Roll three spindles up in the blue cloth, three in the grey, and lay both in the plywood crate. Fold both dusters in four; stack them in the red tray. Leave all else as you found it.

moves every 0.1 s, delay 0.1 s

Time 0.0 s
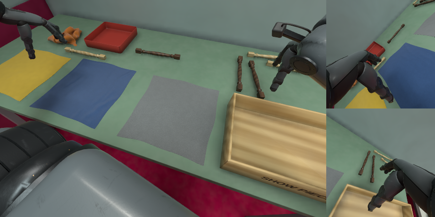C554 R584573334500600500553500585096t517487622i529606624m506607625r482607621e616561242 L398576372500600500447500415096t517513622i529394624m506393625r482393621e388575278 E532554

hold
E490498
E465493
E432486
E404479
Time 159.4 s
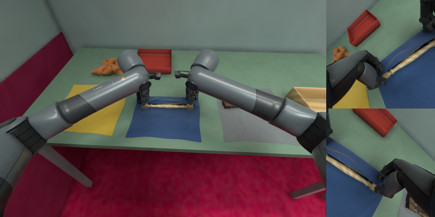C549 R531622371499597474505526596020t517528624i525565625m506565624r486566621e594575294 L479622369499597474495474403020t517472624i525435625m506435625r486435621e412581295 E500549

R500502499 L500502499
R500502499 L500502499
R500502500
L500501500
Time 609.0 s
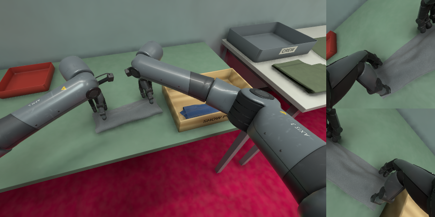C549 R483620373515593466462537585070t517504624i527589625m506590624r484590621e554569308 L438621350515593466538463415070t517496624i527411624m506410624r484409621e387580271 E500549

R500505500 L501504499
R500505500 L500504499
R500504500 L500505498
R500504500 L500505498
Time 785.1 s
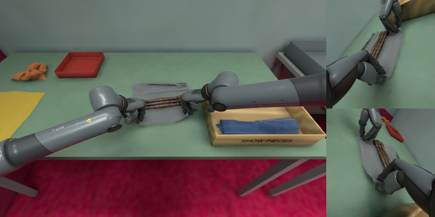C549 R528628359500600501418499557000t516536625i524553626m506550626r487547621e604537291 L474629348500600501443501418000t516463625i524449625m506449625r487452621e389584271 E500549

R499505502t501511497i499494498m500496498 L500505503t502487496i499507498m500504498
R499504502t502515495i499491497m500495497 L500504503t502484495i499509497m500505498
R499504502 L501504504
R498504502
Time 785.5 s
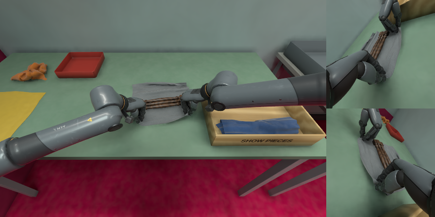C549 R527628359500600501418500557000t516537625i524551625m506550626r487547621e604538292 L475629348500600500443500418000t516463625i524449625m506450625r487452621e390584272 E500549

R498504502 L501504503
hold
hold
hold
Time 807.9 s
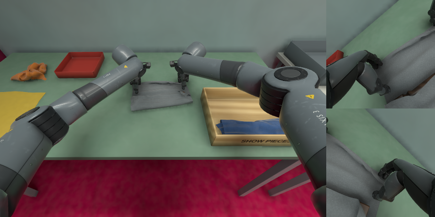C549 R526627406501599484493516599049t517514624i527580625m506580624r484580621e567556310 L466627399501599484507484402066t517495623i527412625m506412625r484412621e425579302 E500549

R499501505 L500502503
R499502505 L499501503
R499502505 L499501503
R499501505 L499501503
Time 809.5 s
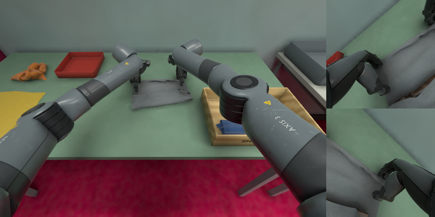C549 R524627413501599485493515599049t517514624i527580625m506580624r484580621e545561310 L465627403501599484507484401066t517495623i527412625m506412624r484412621e428577304 E500549

hold
Re490500498
Rt500504500i500496500m500497501r500496500 Lt500495500i500504500m500503500r500504500
R500501500t500510500i499491500m500491500r501491500e502499500 Lt500490500i499509500m500509500r501509500
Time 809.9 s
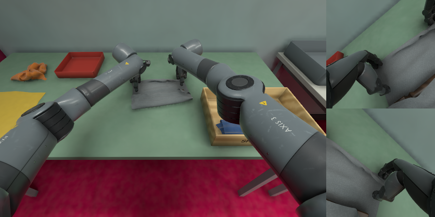C549 R524627414501599485493515599049t517514624i527580625m506580625r484580621e543561310 L465627403501599485507484401066t517495623i527412625m506412625r484412621e428577304 E500549

R500500500t500512500i499488500m500488500r501488500e511497502 L500500501t500488500i499512500m500512500r501512500
R500499500500500500500t500501500i500499500m500499500r501494500e513496502 L500499500500500500500t500489500i499512500m500512500r501512500
R500497501501500500500t500504499i500498499m500499499r500495500 L500497500501500500500t500499500i500501500m500501500r501506500
R500497500502500500500t500501500i500496500m500496500 L499497501502500500500t500496500i500502500m500501500r500505500
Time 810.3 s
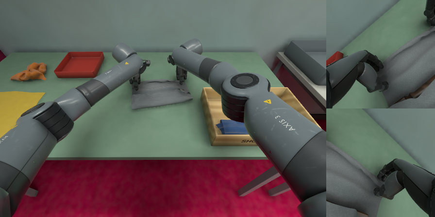C549 R524627413501599485493515599033t517522624i526571625m506572625r485569621e545560310 L465627403501599484507484401040t517482624i526426625m506425625r485426621e428577303 E500549

R500498500502500500500t500503500i500496500m500495500 L500499502502499500500t500499500i500503500m500504500
R500500500503500500500t500503500i500496500m500496500 L501500503503499500500t500496500
R499500501503500500500t500504500i500499500m500500499r500496500 L501500503504499500500t500499500i500502500m500501500r500503500
R500500501503500500500t500499500m500499500r500499500 L500501503504499501500t500494499i500503499m500501499r500500499
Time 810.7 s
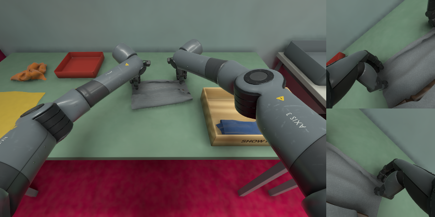C549 R523627414502599489493511599024t517526623i525567624m506567624r486566621e552558311 L465626404501599489508488401035t517480624i526428625m506428625r485429621e427577303 E500549

R499500501504500501500t501500500r500501500 L500501503503500501500t500498500i500501500m500501500r500499500
R500501501504500501500t500504499i500497499m500498500r500502500 L501501503503499500500t500498500i500502500m500502500
R500501501503500501500t500500501i500501500m500501500 L501501503504499500500t500501500i500499500m500500501
R499500501503500500500t500503500i500498500m500499500 L501502502504499500500
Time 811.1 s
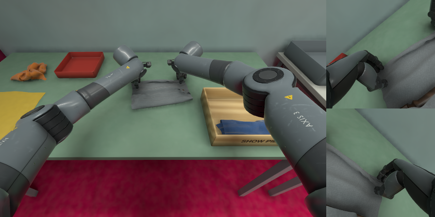C549 R523627415501600494493506600021t517528623i525565624m506566624r486566621e557557311 L466627406501600494510494401031t517477623i526430625m506429625r485429621e427578303 E500549

R498500500504500500500t500499500i500501500m500500501 L499501503503499500500i500499500
R499501500503500500500 L500501503503500500500m500501499
R501502500502500500500i500501500 L501502502503500501500
R500502500 L500503501
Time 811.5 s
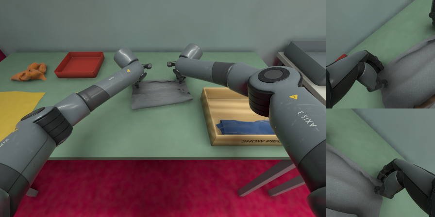C549 R523627415501600498493502600022t517528623i525566624m506566625r486566621e560557311 L466627407500600499510499401032t517478623i526429625m506429625r485428621e427579302 E500549

R500502501501500500500m500500499 L500502501
hold
R500501500 L500501500
hold
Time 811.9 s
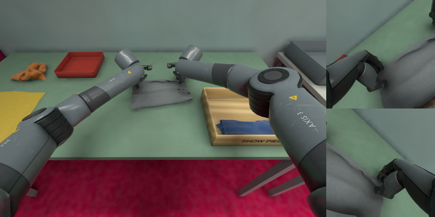C549 R523628415501600500493500600022t517527623i525566624m506566624r486566621e561557311 L466628408500600499510500401032t517478623i526429625m506429624r485428621e427580302 E500549

L500500499
hold
hold
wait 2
R500498499
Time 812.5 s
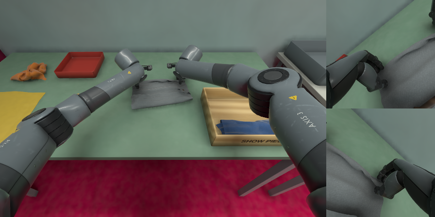C549 R523628415501600500493500600022t517527623i525566624m506566624r486566621e561557311 L466628407500600500510500401032t517478623i526429625m506429624r485428621e427580302 E500549

hold
hold
hold
L501500500
hold
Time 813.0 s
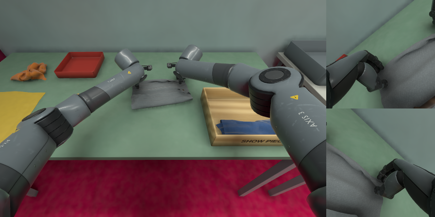C549 R523628415501600500493500600022t517527623i525566624m506566624r486566621e561557311 L466628407500600499510500401032t517478623i526429625m506429624r485428621e427580302 E500549

R500501500 L500501500
R500502499 L500502500
R499503499 L500503500
R500503500 L500504499
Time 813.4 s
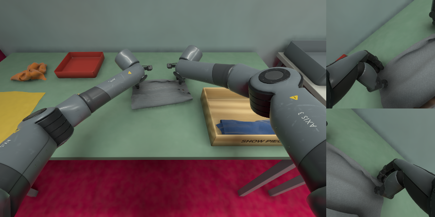C549 R523628415501600500493500600022t517527623i525566624m506566624r486566621e561557311 L466629408500600500510500401032t517478623i526429624m506430624r485428621e427580302 E500549

R500504501i500501500
R500504501t500503500i500499500r500495500
R500505500t501507499i500497500m500499500
Rt501509498i500496499m500498500 L500505500
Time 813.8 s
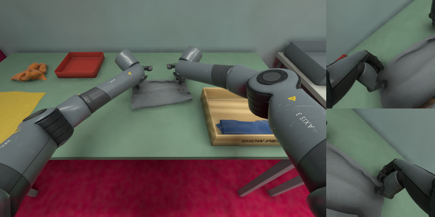C549 R523629416501600500493500600021t517528623i525566624m506566624r486564621e560558311 L466629408500600500510500401032t517478623i526429624m506430624r485428621e427580302 E500549

hold
Rt500502499r500499500 Lt500499500r500503500
Rt499498501i500500501r500499500 Lt500495500i500502500m500501500r501506500
R500505500t499496501i500501501m500501501 Lt501491499i500505500m500502500
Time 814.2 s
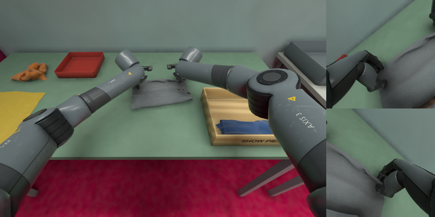C549 R523629416501600500493500600011t518535621i525563623m506563623r486561621e560558311 L466629408500600500510501401032t517477623i526429624m506430624r485430621e427580302 E500549

Rr500499500
Rt500498501r500499500 Lt500497499m500502500r500503500
Rt500498501r500499500 Lm500502500r500503500
Lt499502501
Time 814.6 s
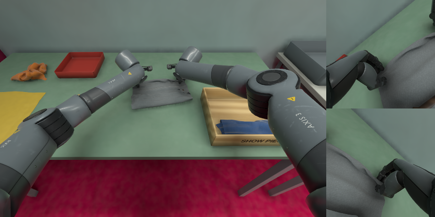C549 R523629416501600500493500600013t517533622i525562624m506563624r486560621e560558311 L466629408500600500510500401021t518470622i525433624m506432624r486435621e427580302 E500549

Rr500499500 Lt500502501i500499500
Lt500502501r500501500
Rt500497501 Li500500501r500501500
L500501501500500500500
Lt500502500i500498500m500499500r500498500
L499502500t500506501i500495500m500495501r499492500
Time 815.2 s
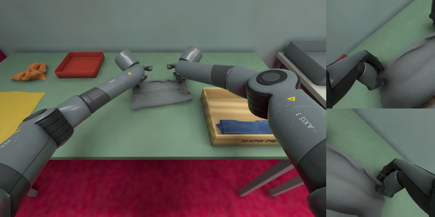C549 R523629416501600500493500600013t517533623i525563624m506563624r486559621e560558311 L466629408500600501510501401023t517472623i525434625m506433624r486438621e427580302 E500549

L499502499t500507500i501493500m500493501r499490500
L499501498500499500500t500507500i501493500r499491500
R500505499 L500502498t500505500m500495500
L500502498
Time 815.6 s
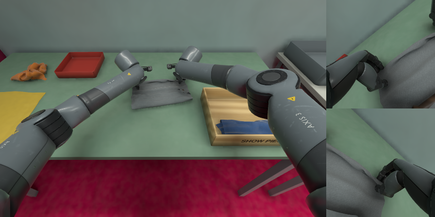C549 R523629416501600500493500600014t517533623i525563624m506563624r486559621e560558311 L466629407500600501511501401035t517479623i526427625m506428624r485428621e426581301 E500549

L500502498500500500500t500501500i500500501m500497500
Rm500500501 L500502498501500500500i500501500
Li500501500
Lm500501500
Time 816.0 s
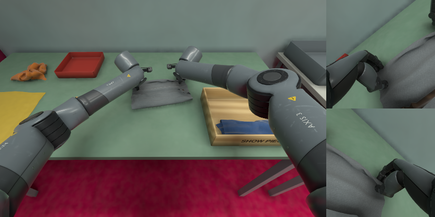C549 R523629415501600500493500600014t517533623i525563624m506563624r486559621e560558311 L466629406500600502511502401038t517480623i526426625m506425624r485426621e425582301 E500549

hold
Rr500499500
hold
L500503500
Lt499501501
L499504501t499502501
hold
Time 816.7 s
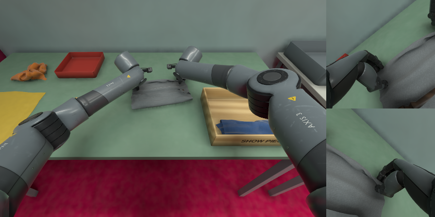C549 R523629416501600500493500600014t517532623i525563624m506563624r486558621e560558311 L466629406500600502511502401037t517480624i526426625m506425624r485426621e425582300 E500549

Rt500498500
L499505500
hold
hold
hold
Lt499503500
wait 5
Rt500503500i500498500m500499500 Lt500496500i500505500m500504500r500505500
Rt500507499i500496499 Lt500495500
Rt500508498i500495499m500498500 Li500505500m500504500r500505500
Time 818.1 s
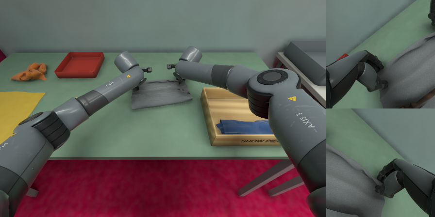C549 R523629416501600500493500600015t517532623i525563624m506562624r486558621e560558311 L466629406500600502511502401036t517480624i526427625m506426624r485427621e425582301 E500549

R500505499t501507498 L499505500t500495500i500505500m500504500r500505500
R500505499i500498500m500499500r500499500 L499505499t500495500i500505500m500504500r500505500
R500505498i500498500 L499505499t500494500i500505500m500504500r500506500
L500505499t500494500i500505500m500504500r500506500
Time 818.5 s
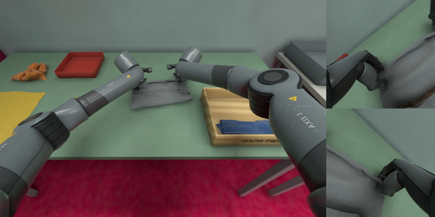C549 R523629415501600500493500600003t518540621i525560624m506560623r486558621e561558311 L466629405500600502511502401027t517476624i525434625m506432624r486434621e424582300 E500549

R500506498m500499500r500499500 L500505499t500494500i500505500m500504501r501506500
R500506498t500502500i500498499 L499505499t500493499i499505500m500504500r501506500
R501506498 L499505499t500493499i499506500m500505500r501506500
R501506498 L499504499t500493500i499506500m500506500r501506500
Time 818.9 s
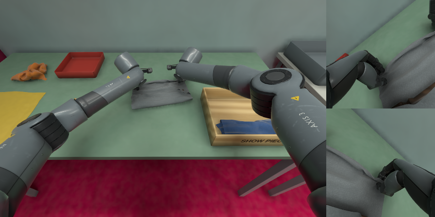C549 R523629415500600501493499600002t518540621i525559624m506559623r487557621e562558311 L466629405500600502511502401017t517472624i525440625m506437625r486441621e424583300 E500549

R500506498i500498500 L500504499i499506500m500505500r501506500
R500505497m500500501r500499500 L500504499t500495500i499506500m500505500r501506499
L500505498t500493500i499507499m500506500r500505499
R501506498t500502500i500498500 Lt500493500m500506500
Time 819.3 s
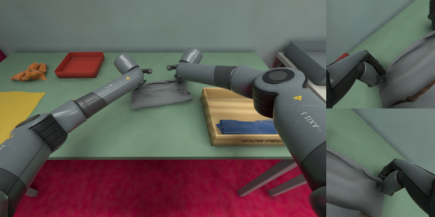C549 R523629414501600501493500600000t518541621i525558623m506558623r487556621e563557311 L466629404500600502511502401004t516466624i524447625m506443625r487449621e423583299 E500549

Ri500497499m500499500r500499500 L499505498t501492499m500506499r500502500
Lt501497499i500503499m500507499
R501506500499500500500t500502499m500499500r500499500 L500506498t501491497i500505498m500503498
L500505498t501487496i499507497m500502498
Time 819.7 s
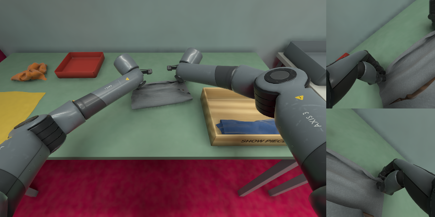C549 R523629414501600501493499600000t518542621i524558623m506557623r487555621e564557311 L466629403500600502511502401000t516464625i524448625m506449625r487452621e422583299 E500549

L500505497t502483495i499508497m500502498
L500505498
L500505498
hold
